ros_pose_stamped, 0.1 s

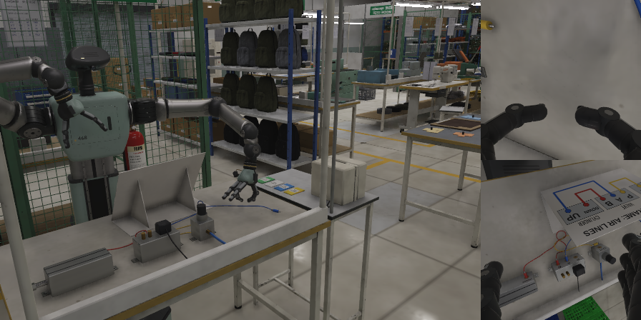R 288 -61 420, 0 35 -94, 0 94 35, 126, tips 0 -75 145, 23 74 147, 0 74 147, -23 74 147. L 470 535 70, 19 -29 -94, -14 94 -32, 27, tips 0 23 129, 23 -103 129, 0 -21 131, -23 -102 129. Base. Camera 1862 -260 754, -84 47 -29, 49 87 -2
right_pose: {position: {x: 0.2877, y: -0.0611, z: 0.4199}, orientation: {x: 0.001, y: -0.984, z: -0.175, w: 0.001}}
right_gripper: {position: 0.1261}
right_thumb: {thumb_x: 0.0000, thumb_y: -0.0753, thumb_z: 0.1451}
right_index: {index_x: 0.0230, index_y: 0.0736, index_z: 0.1467}
right_middle: {middle_x: 0.0000, middle_y: 0.0736, middle_z: 0.1467}
right_ring: {ring_x: -0.0230, ring_y: 0.0736, ring_z: 0.1467}
left_pose: {position: {x: 0.4704, y: 0.5346, z: 0.0696}, orientation: {x: -0.083, y: 0.980, z: -0.157, w: 0.085}}
left_gripper: {position: 0.0269}
left_thumb: {thumb_x: 0.0000, thumb_y: 0.0234, thumb_z: 0.1286}
left_index: {index_x: 0.0230, index_y: -0.1029, index_z: 0.1287}
left_middle: {middle_x: 0.0000, middle_y: -0.0212, middle_z: 0.1305}
left_ring: {ring_x: -0.0230, ring_y: -0.1023, ring_z: 0.1294}
base: {forward: 0.0000, left: 0.0000, turn_left: 0.000}

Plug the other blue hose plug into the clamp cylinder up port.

right_pose: {position: {x: 0.2879, y: -0.0609, z: 0.4199}, orientation: {x: 0.001, y: -0.985, z: -0.175, w: 0.001}}
left_pose: {position: {x: 0.4812, y: 0.5976, z: 0.0639}, orientation: {x: -0.161, y: 0.979, z: -0.089, w: 0.088}}
left_gripper: {position: 0.0271}
left_thumb: {thumb_x: 0.0000, thumb_y: 0.0238, thumb_z: 0.1291}
left_index: {index_x: 0.0230, index_y: -0.1030, index_z: 0.1285}
left_middle: {middle_x: 0.0000, middle_y: -0.0211, middle_z: 0.1306}
left_ring: {ring_x: -0.0230, ring_y: -0.1022, ring_z: 0.1294}
base: {forward: 0.0002, left: 0.0000, turn_left: 0.000}
